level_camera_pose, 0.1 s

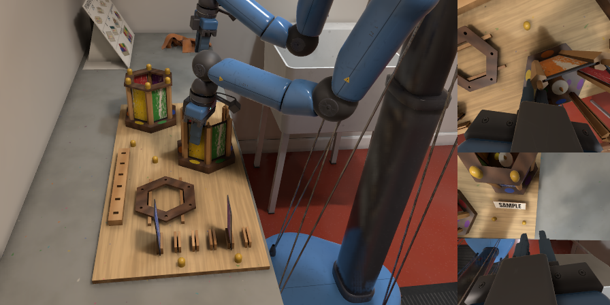R -71 504 1292, -14 99 6, -37 -11 92, 23. L -63 620 938, -13 99 5, 38 0 92, 6. Base. Camera 726, 3 58 82, 100 -4 0
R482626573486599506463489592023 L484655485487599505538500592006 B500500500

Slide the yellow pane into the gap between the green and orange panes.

L484655485487599505538500592023
